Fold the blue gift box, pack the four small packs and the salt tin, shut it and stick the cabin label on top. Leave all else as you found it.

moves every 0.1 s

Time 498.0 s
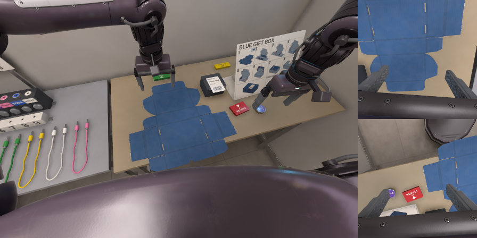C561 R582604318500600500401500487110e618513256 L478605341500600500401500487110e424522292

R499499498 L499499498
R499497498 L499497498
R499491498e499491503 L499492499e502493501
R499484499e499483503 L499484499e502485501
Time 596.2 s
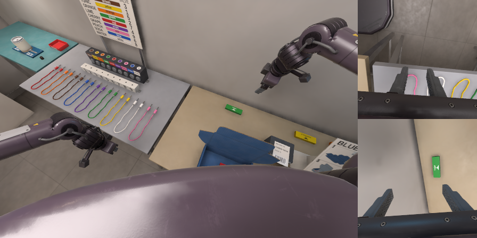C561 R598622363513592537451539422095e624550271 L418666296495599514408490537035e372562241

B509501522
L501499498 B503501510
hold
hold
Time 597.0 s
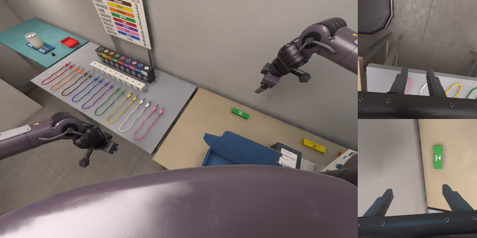C561 R598622364513592538451539422095e623550272 L417666297495599514408490537035e372562243

hold
hold
hold
hold
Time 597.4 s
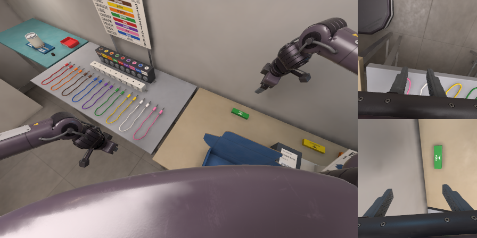C561 R598622364513592538451539422095e623550272 L417666297495599514408490537035e371562243

R499504499e499505503 L500504500e500505502
R499512499e499513503 L500512500e501513502
R500519499e499517503 L499520499e501518503
R500523499e499520503 L499524498e501521503
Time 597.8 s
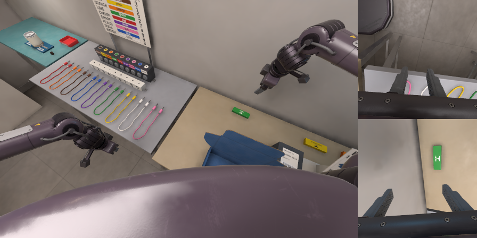C561 R598623364513592537451539422095e623550272 L417667297495599514408490537035e372562243

R500522499e499522503 L500523499e501523502
R499518499e499520503 L500519499e501521501
R500514499e499516503 L499515499e500516501
R500509499e499515502 L499509498e499514500
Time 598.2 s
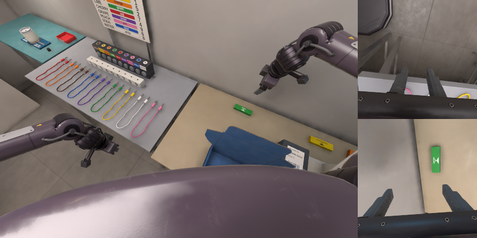C561 R598624364513592538451539422095e623551272 L417668297495599514408490537035e372564243

hold
hold
R499498498
hold
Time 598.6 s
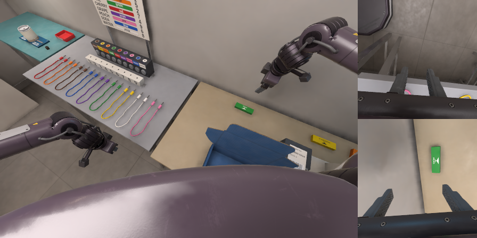C561 R598621364513592538451539422095e623550272 L417665297495599514408490537035e371562243

hold
R499512497497500501500
R499531494493500502500
R498547492490500504500
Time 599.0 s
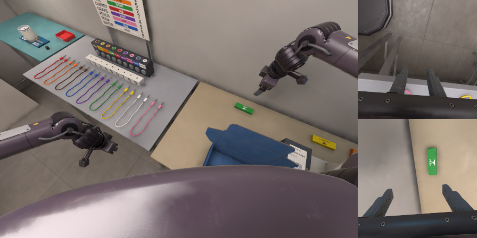C561 R598625363512593534451536421095e622551274 L417666297495599514408490537035e372562243

R498557492487501505500
R499561493485501505500
R499560495485500505500e474517534
R500552497487500505500
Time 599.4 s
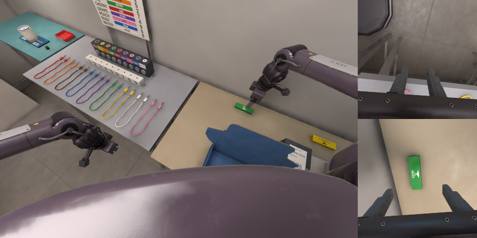C561 R597655360504599511448512415095e614558286 L417666297495599514408490537035e371562243

R501540499489500504500
R501524499493500503500
R500509499
hold
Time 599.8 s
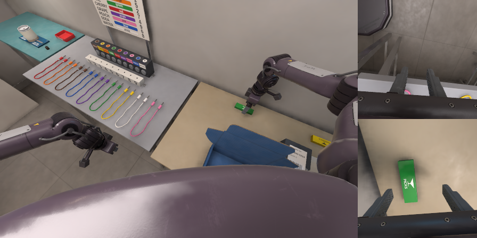C561 R598667360500600500448500415095e605564294 L417666297495599514408490537035e372562242

hold
R500498499
hold
hold
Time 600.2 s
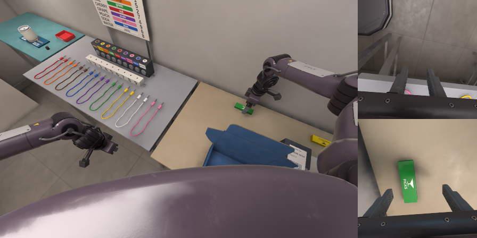C561 R598667360500600500448500415095e605564294 L417666297495599514408490537035e372562243

R500499500
R500499500
hold
hold
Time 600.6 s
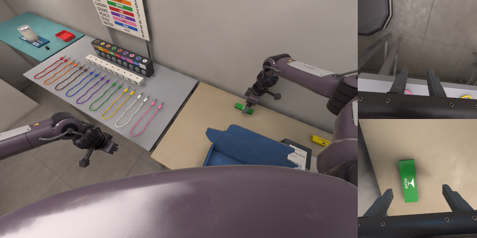C561 R598667361500600500448500415095e605564294 L417666297495599514408490537035e372562243

R499514499
R499529499
R498532498
R499525499
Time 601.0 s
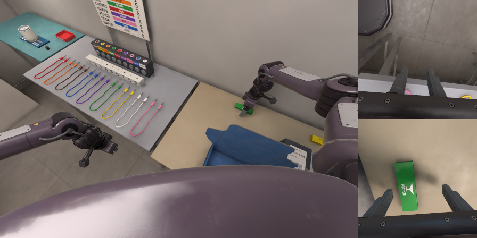C561 R598677361500600500448500415095e601569296 L417666297495599514408490537035e372562243

R500513499
hold
hold
R499499498500500500460
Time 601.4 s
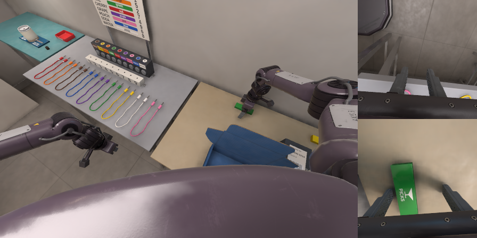C561 R598680361500600500448500415095e599571297 L417666297495599514408490537035e372562243

R499499499500500500460
R499499499500499500460
R500499498500500500460
R500499498500500500460
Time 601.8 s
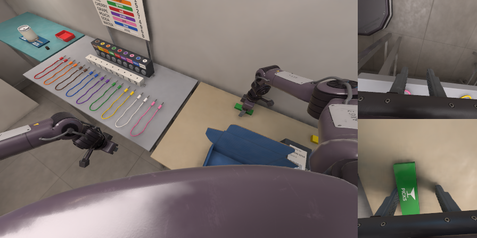C561 R598680361500600500448500415061e599571297 L417666297495599514408490537035e372562243

R500499498500500500460
R499499499500500500460
R499499499500500500462
hold
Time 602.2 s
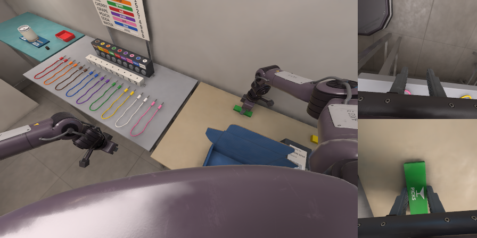C561 R597680361500600500448500415034e599571297 L417666297495599514408490537035e372562243

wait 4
R500499498
R500499497
hold
hold
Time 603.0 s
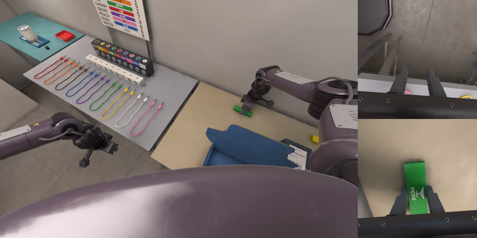C561 R598680360500600500448500415034e599571297 L417666297495599514408490537035e372562243

hold
R498479496 L493491507
R493459494 L486482515
R479451492503500500500e523474487 L481475519
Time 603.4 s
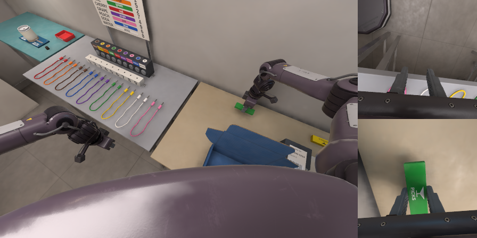C561 R596672359500600500448500415034e604566294 L415662300495599514408490537035e371560242

R463452490506500500500e521477485 L478472522500500501500
R451456490508500499500e515484487 L479474521
R445462491509500500500e507490494 L484480517
R442466491509500500500e501493500 L491489509
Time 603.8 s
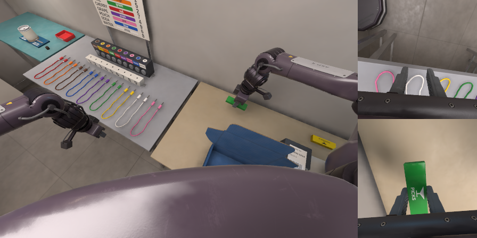C561 R574651355501599514448512415034e612558288 L406651310494599514408489537035e371557242

R442468490509500500500e497493505
R440472487508500502500 L500500499
R439478483506499503500 L500500498
R438484480504499504500
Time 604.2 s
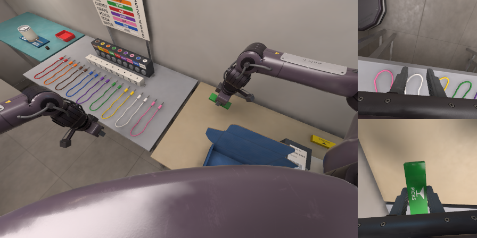C561 R547640349498597525448520417034e610557291 L405651310494599514408489537035e371557243

R437489478502498504500
R436492477501498505500e473504524
R437494475501498505500e468501525
R438497473501498505500e465496525
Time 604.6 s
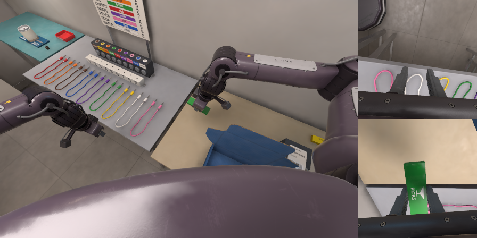C561 R519637339490596527449518416034e598558301 L406651310494599514408489537035e371557242

R440501470500498505500e461496524
R443509465497497502500e453495525
R448516462494497499500e446502522
R451520460492497499500e442501516
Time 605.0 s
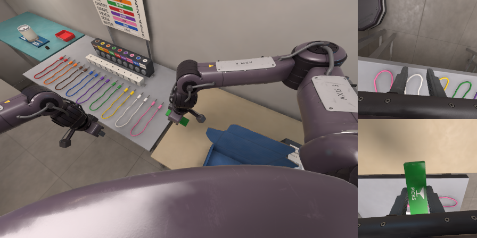C561 R494642323488597520452512413034e577556311 L406651310494599514408489537035e371557242

R455523459492497499500e445503511
R462520465493497499500e452509505
R471516472495498499500
R484508484497499500500
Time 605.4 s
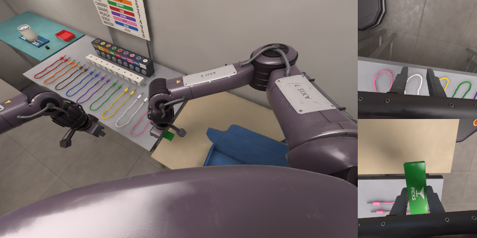C561 R479651310490599511455505411034e557560314 L406651310494599514408489537035e372557243

R497502494 L502499499
hold
hold
hold
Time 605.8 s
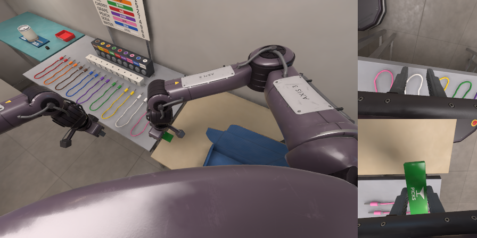C561 R479651309489599510455504411034e556560314 L406651310494599514408489537035e372557243

hold
L500499498
R501500500
R502500500
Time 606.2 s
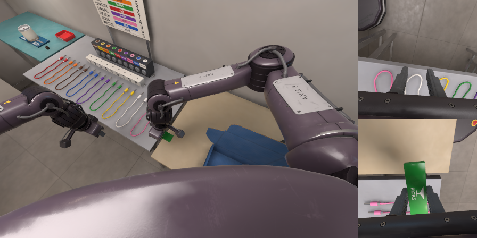C561 R479651309489599510455504411034e556561314 L406651310494599514408489537035e372557242

hold
hold
hold
B499498500
B494493500
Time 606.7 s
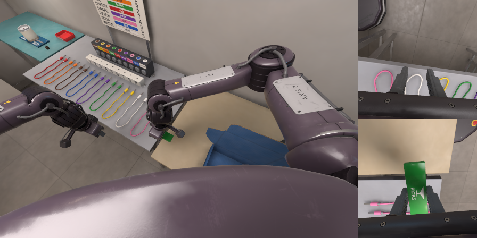C561 R479651309489599510455504411034e556561314 L406651310494599514408489537035e372557242

B488485500
L504497497 B482477500
B477470500
B472463500
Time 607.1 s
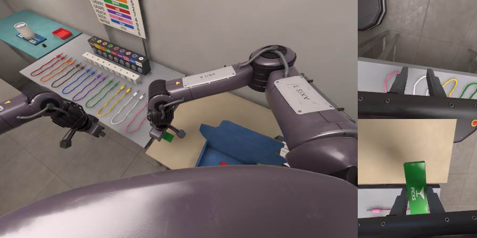C561 R480651309489599510455504411034e558560313 L407651309494599514408489537035e373557242

B468457500
B464453500
B462450500
B460448500
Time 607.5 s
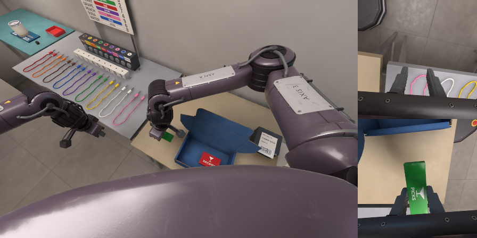C561 R479651309489599510455504411034e560560312 L406651310494599514408489537035e375557240

B459447500
B459447499
B461448499
B463451500
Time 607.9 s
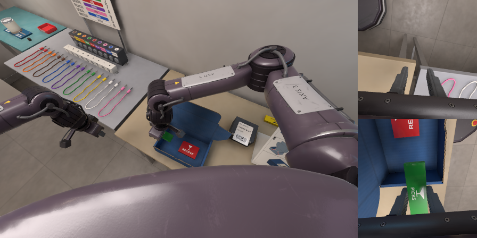C561 R479651310489599510455504411034e556561315 L406651310494599514408489537035e371557243

B465455500
B469459500
B473465500
B478472500
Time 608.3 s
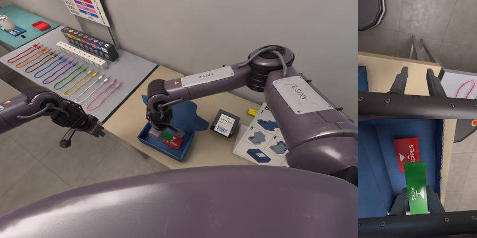C561 R478651310489599510455504411034e557561314 L405651310494599514408489537035e373557242

B484479500
B490486500
hold
hold
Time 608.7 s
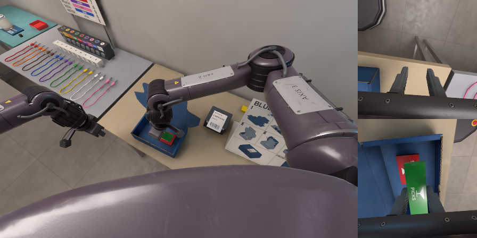C561 R478651310489599510455504411034e554561315 L405650311494599514408489537035e370557243

hold
hold
hold
hold
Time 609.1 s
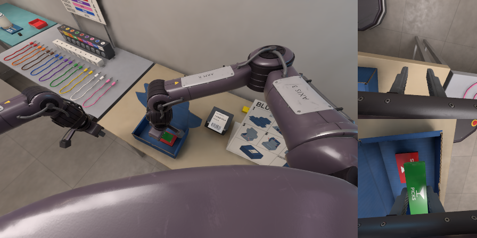C561 R479651309489599510455504411034e556561314 L406651310494599514408489537035e372557242

hold
hold
hold
hold
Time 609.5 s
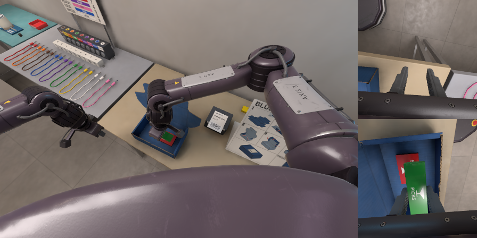C561 R479651310489599510455504411034e555561314 L406651310494599514408489537035e371557242

R506508505499500499500
R510518511498501498500
R511528512497501497500
R509534509496500496500
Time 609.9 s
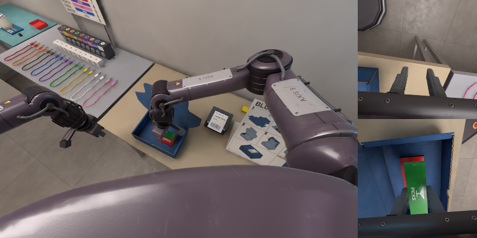C561 R481656313492599508455503411034e556564314 L406651310494599514408489537035e372557243

R505536504496500496500
R502534499496500496500
R502527497497500496500
R502518498498500498511e487507497
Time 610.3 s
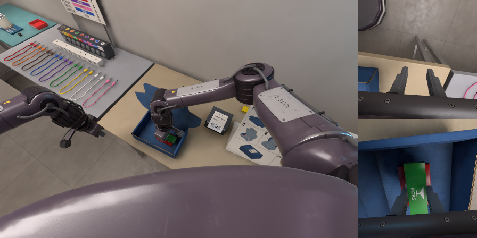C561 R483673314499600501455500411034e550572311 L406651310494599514408489537035e372557242

R502509499
R502502500500500500500
hold
hold
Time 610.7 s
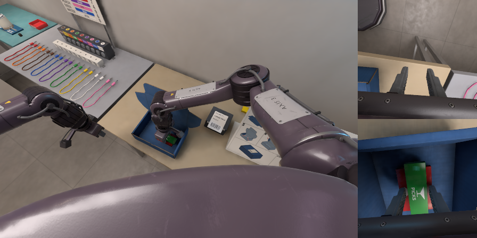C561 R483676314500600500455500411045e549572311 L406651310494599514408489537035e372557242

hold
R499479498503500502500
R499458496505500505500
R506446492507501507500
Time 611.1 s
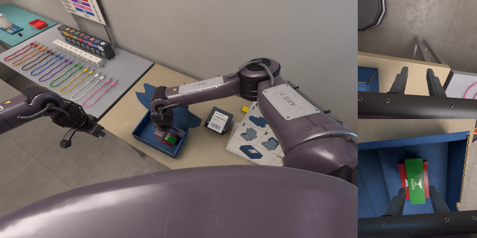C561 R483664313495600505455502411045e553568312 L406651310494599514408489537035e372557242

R515444487508502507500e534472505
R530451481507503506500
R542459476506503504500e545473497
R549465474505504504500e547467492
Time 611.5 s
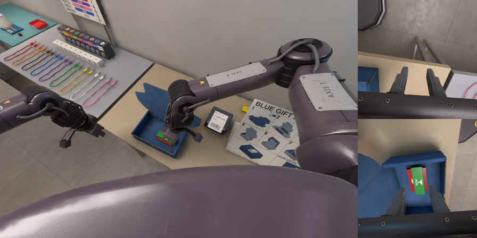C561 R494645307487598515451507413045e571556313 L406650310494599514408489537035e372557242

R552467476505505503500
R555470487504504501500
R558473501503503498500e557476470
R559479517502502496500e555473462
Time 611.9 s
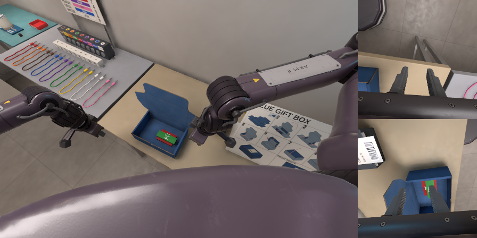C561 R520631303487596523446513417045e594545304 L406651310494599514408489537035e371557243

R558484529502501494500
R556487536501501493500
R552490540501501493540
R542497547499500495540
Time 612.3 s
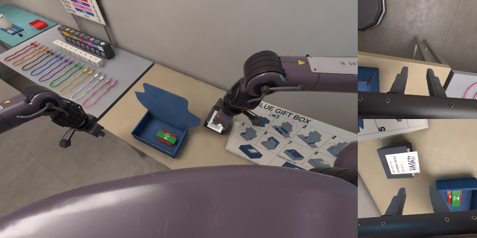C561 R542626320496597525447519418045e613541287 L405650310494599514408489537035e371557243

R533505553497500496540e502501498
R524511557495499497540e490498513
R519514559495499498540e481498522
R519516558495499498532
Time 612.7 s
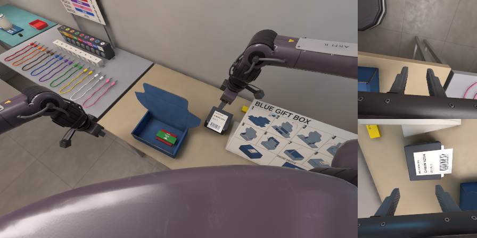C561 R553631346499599517448514416076e611541289 L405650310494599514408489537035e371557242

R521517555495499498500
R529524545495499499500
R539532533495499499500
R547537519495499499500
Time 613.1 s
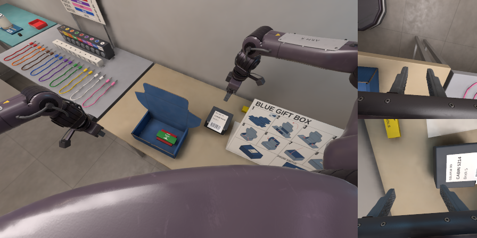C561 R567643364500600508450507414086e603545298 L406650310494599514408489537035e371557242

R551538508496499500500e493515505
R554536497497499500500e502513500
R555532487497499500500e507514494
R555528479e514512490
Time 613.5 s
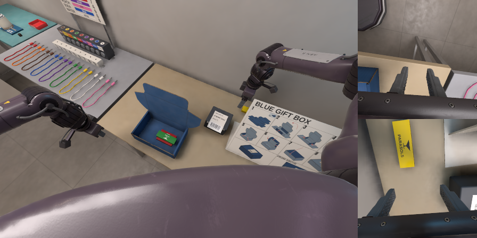C561 R588657363500600502451502413086e604551297 L405651310494599514408489537035e371557242

R552523476499500500500
R544518477499500500500
R532513482499500500500e508510491
R517507490e503508496
